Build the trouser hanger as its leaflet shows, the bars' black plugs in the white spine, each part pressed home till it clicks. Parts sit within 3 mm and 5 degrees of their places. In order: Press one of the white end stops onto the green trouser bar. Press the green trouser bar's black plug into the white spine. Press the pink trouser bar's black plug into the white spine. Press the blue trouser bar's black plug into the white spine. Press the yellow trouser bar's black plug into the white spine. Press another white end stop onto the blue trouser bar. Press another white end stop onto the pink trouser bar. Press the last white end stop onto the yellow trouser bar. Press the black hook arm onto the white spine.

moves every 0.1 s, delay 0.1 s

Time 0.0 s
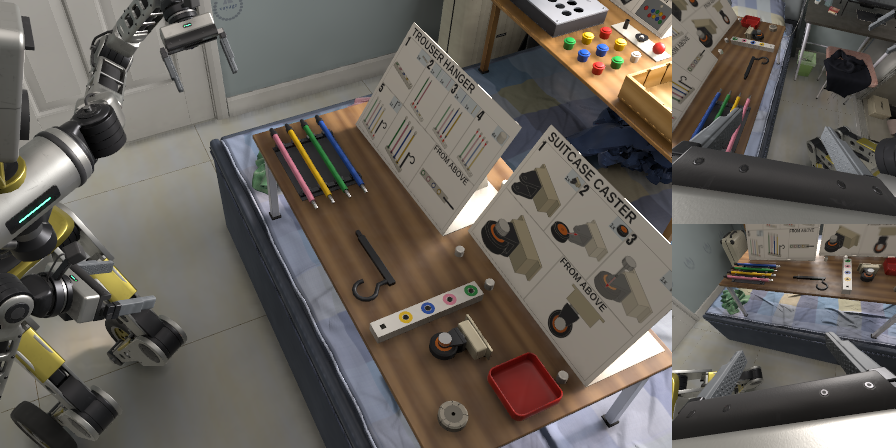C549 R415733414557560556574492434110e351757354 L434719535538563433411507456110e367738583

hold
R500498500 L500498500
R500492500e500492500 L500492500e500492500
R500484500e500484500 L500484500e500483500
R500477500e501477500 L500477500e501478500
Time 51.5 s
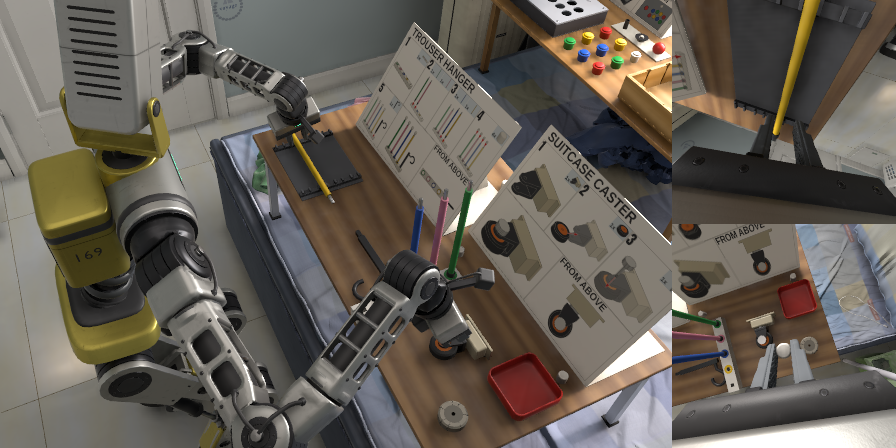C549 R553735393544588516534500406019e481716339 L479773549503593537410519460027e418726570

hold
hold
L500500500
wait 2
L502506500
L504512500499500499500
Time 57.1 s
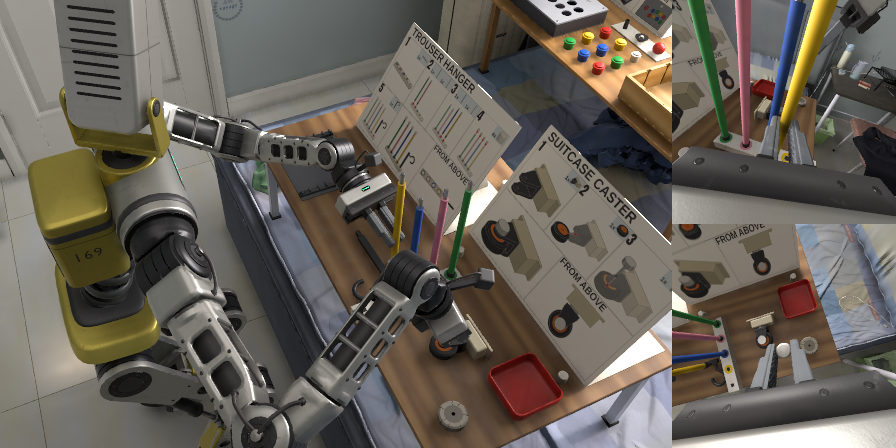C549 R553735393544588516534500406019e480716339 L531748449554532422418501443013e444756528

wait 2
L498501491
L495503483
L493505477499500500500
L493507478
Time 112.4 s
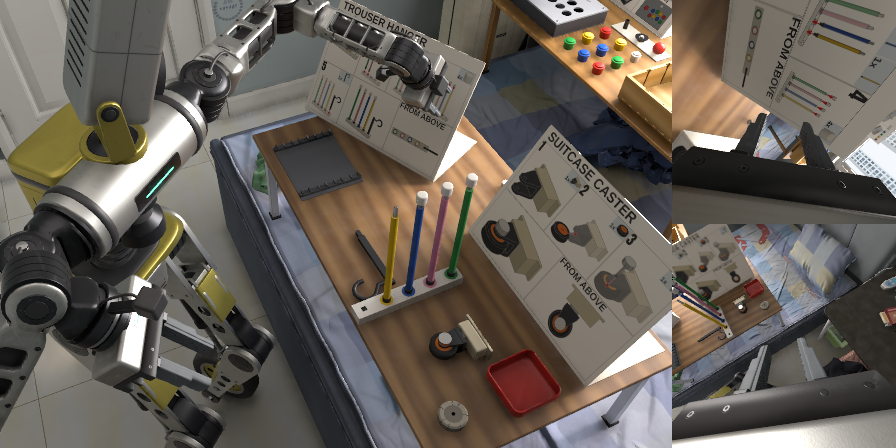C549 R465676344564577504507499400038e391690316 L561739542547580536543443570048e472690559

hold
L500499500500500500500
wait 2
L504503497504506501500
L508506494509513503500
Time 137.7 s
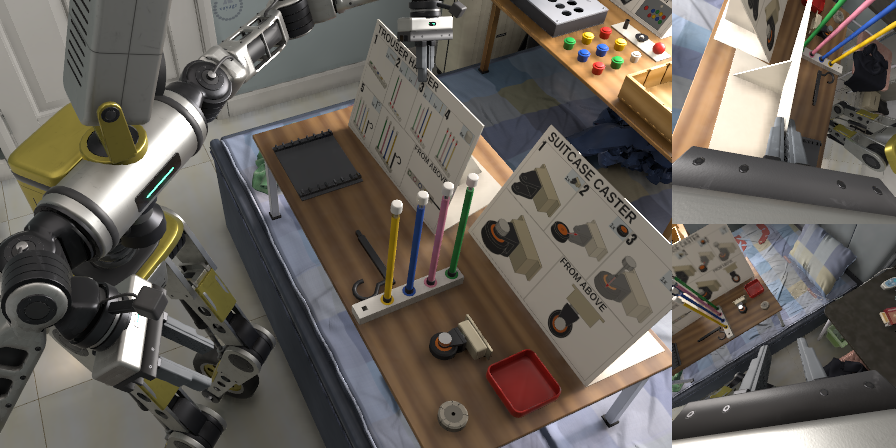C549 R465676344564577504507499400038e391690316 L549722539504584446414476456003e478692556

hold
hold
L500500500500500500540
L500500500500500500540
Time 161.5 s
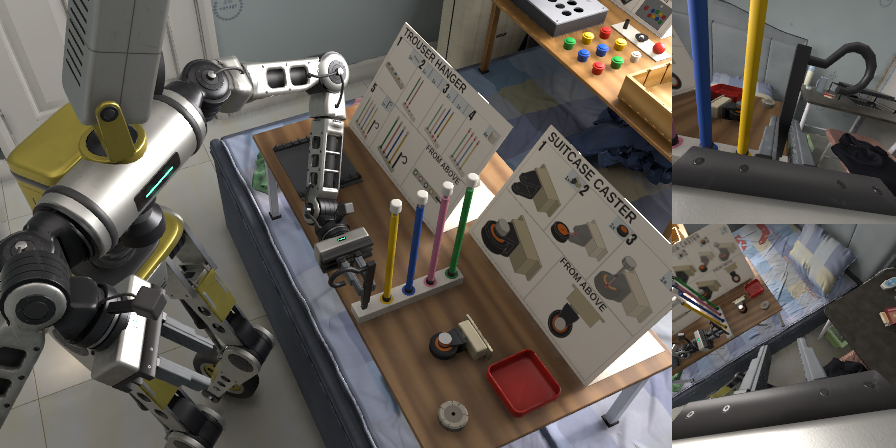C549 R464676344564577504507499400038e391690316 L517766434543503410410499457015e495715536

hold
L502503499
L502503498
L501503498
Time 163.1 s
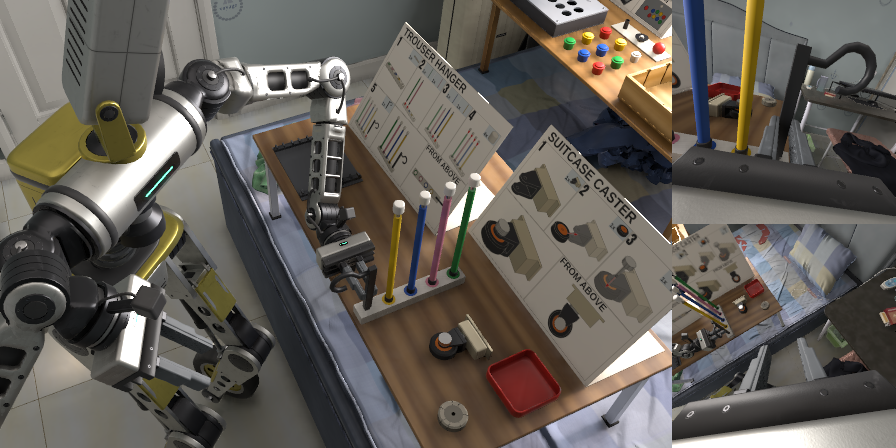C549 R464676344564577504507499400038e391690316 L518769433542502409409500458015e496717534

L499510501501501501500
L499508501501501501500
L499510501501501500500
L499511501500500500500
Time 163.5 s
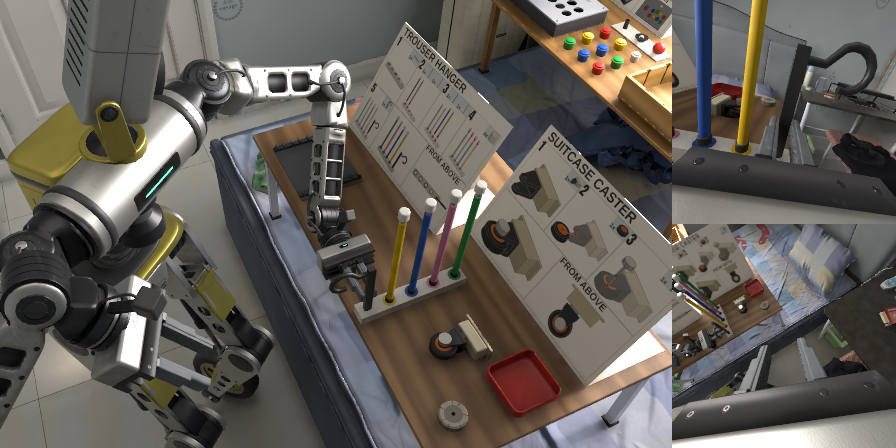C549 R464676344564577504507499400038e391690316 L518770433542500409409500458015e496718533

L500512501
L500512500502500501500
L500512501502500501500
L499512501501500501500
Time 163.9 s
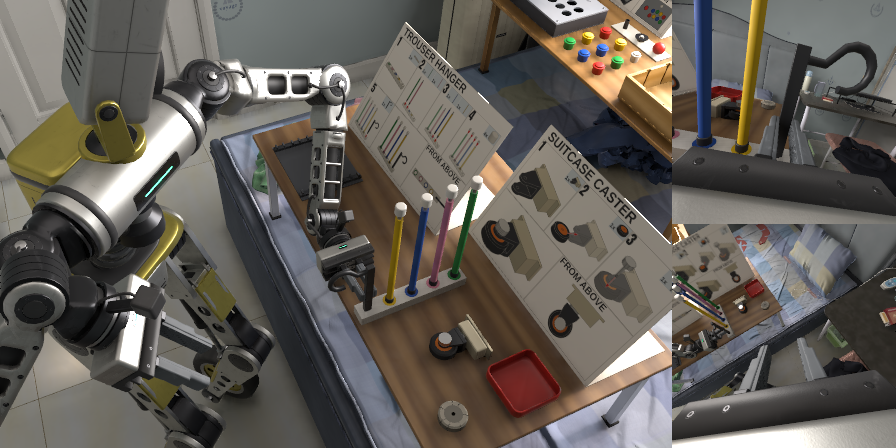C549 R464676344564577504507499400038e391690316 L518770433542496409409500458015e496720532

L500512501501500501500
L500511501501500501500
L499512501
L499512501501500502500
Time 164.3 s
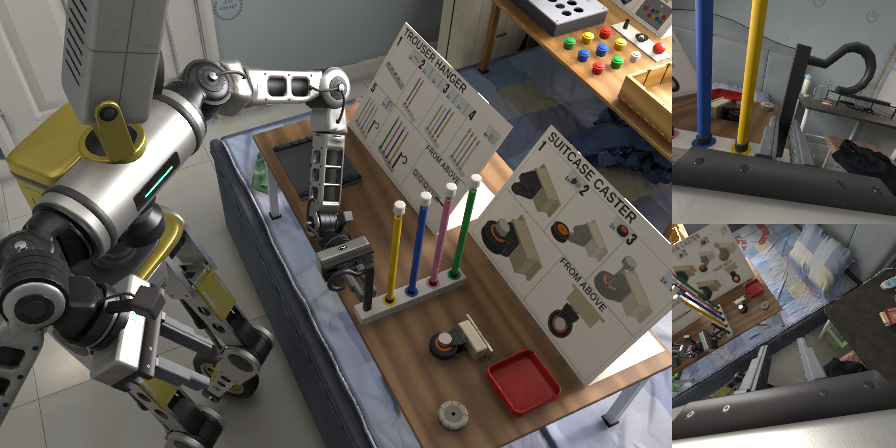C549 R464676344564577504507499400038e391690316 L518771434542492410409500458015e496721531

hold
L499512501502501501500
hold
L501501500500500501500
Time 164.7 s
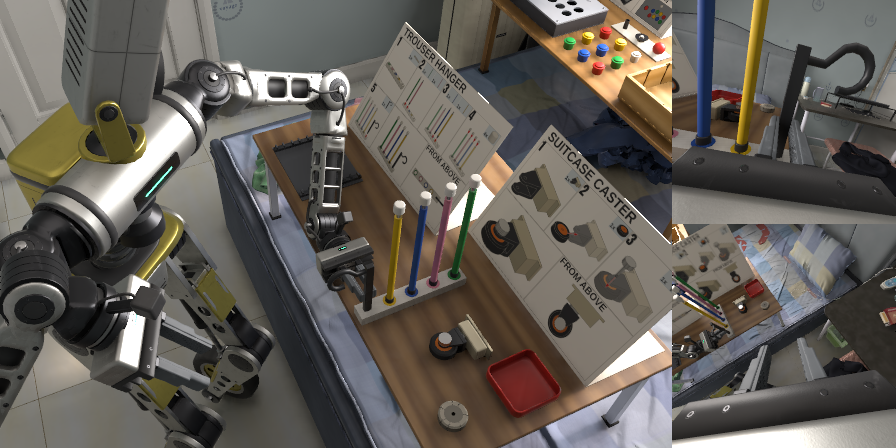C549 R464676344564577504507499400038e391690316 L518771434542490410409500458015e496722531

hold
hold
hold
hold
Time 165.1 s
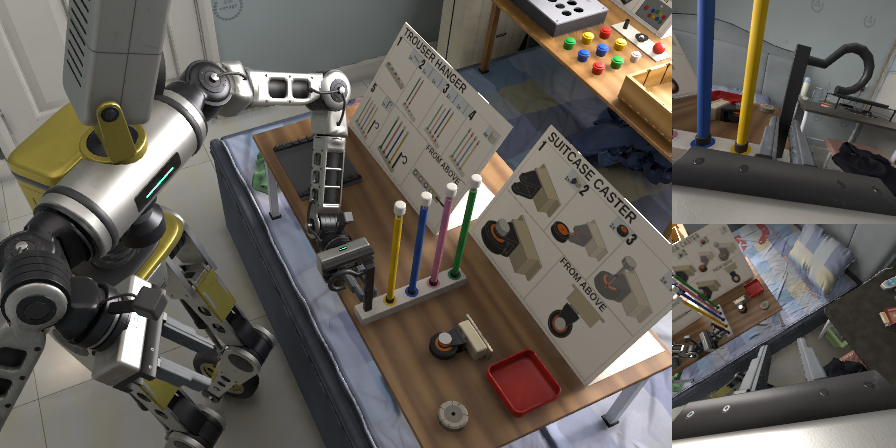C549 R464676344564577504507499400038e391690316 L518771434542490410409500458015e496722531

L500501500501500501519
hold
L500500500500500500500
hold
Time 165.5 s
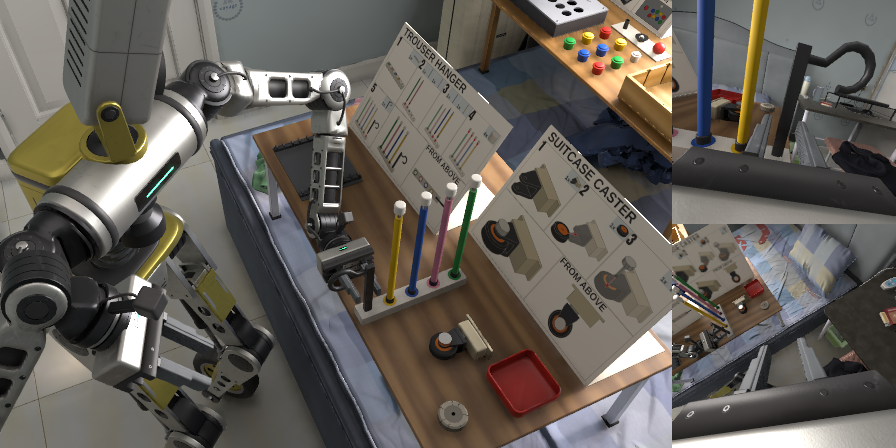C549 R465676344564577504507499400038e391690316 L518771434542491410409500458034e496721531

L499500502
L496499509
L491497519
L487493529
L483489537
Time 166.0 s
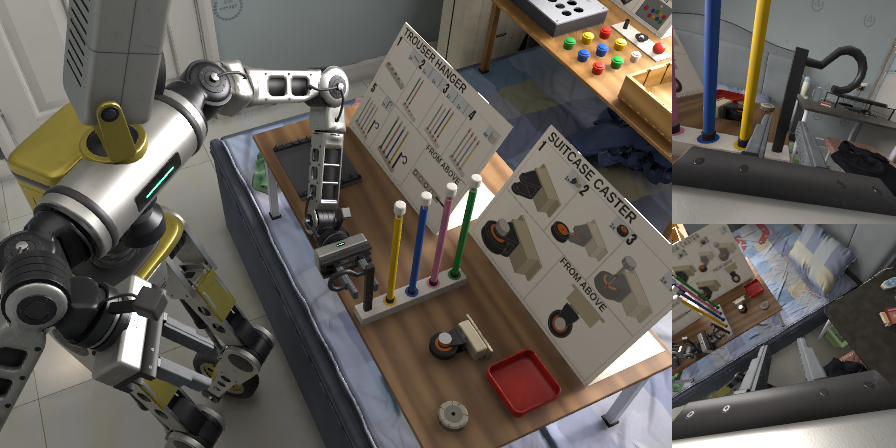C549 R465676344564577504507499400038e391690316 L516770438542491410409500458034e495720534

L480484542
L480479544
L481477541
L484478536
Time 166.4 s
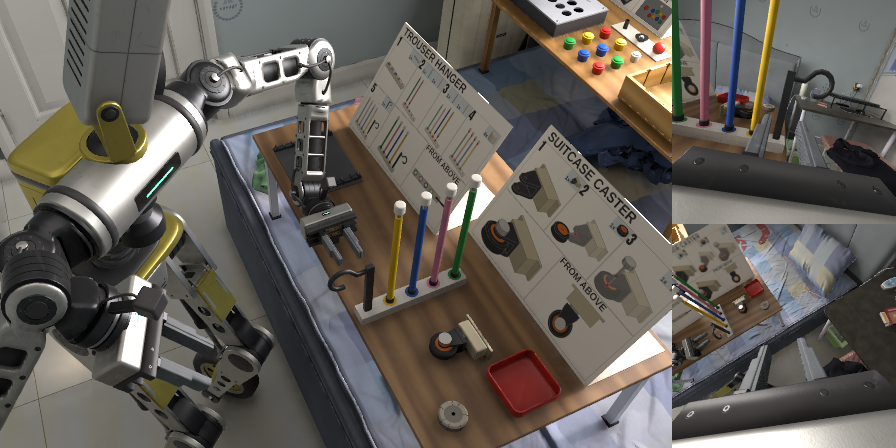C549 R465676344564577504507499400038e391690316 L508764455542491410409500458034e486710547

L487482528
L491487520
L495494510
hold
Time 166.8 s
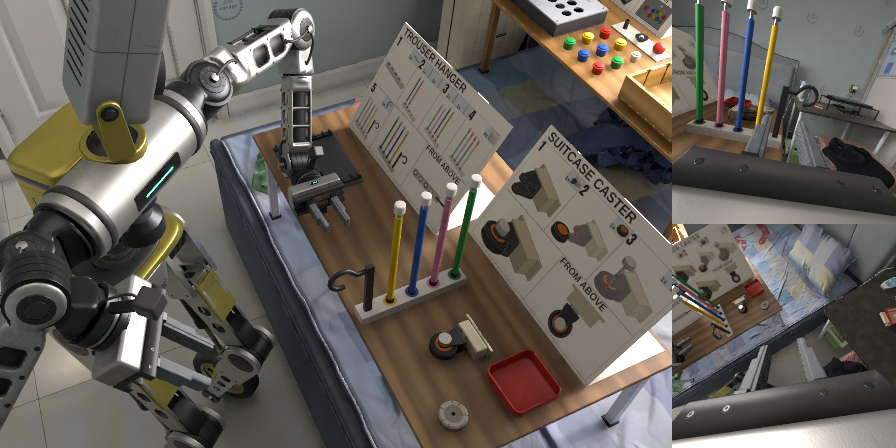C549 R464676344564577504507499400038e391690316 L502756467542491410409500458034e477700556

hold
hold
hold
hold
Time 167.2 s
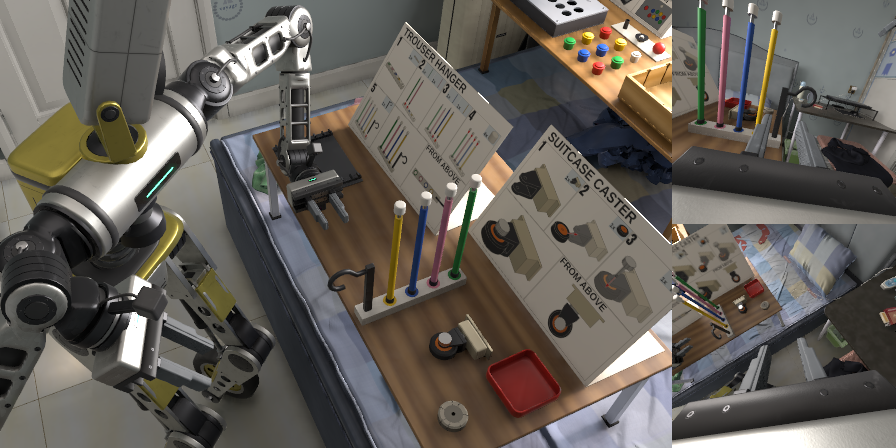C549 R465676344564577504507499400038e391690316 L502756468542491410409500458034e476700556

hold
hold
hold
hold
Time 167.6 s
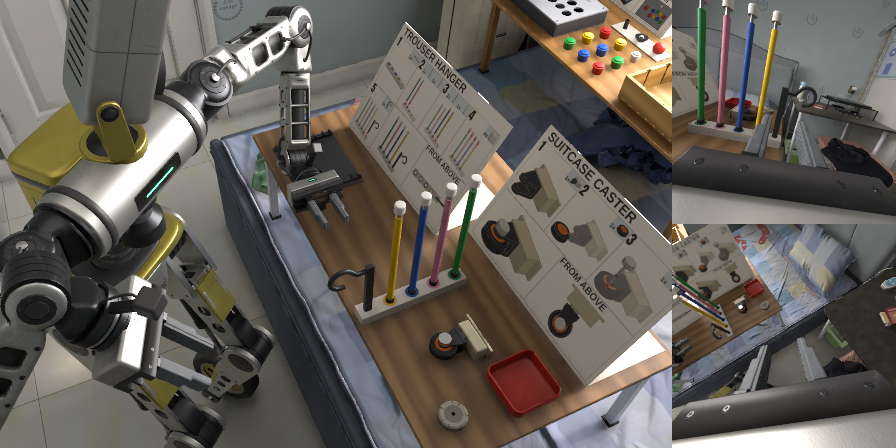C549 R465676344564577504507499400038e391690316 L502756468542491410409500458034e476700556

done
